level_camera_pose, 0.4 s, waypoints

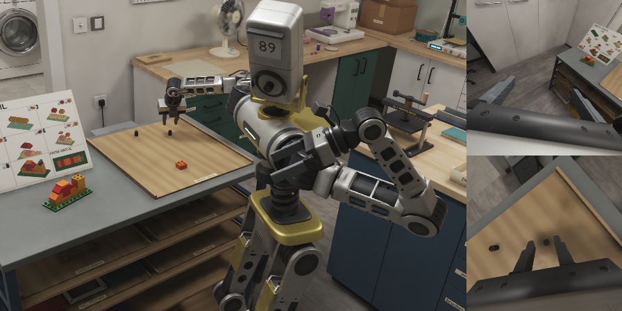R -205 911 1967, -12 90 41, 96 0 27, 38. L 131 531 955, -85 52 0, 8 13 99, 110. Base. Camera 985, 3 47 88, 100 -7 0
R449728742488590541596500527038 L533633489415552500508513599110 B500500500

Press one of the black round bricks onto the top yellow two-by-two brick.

R449728742489590542597500526038
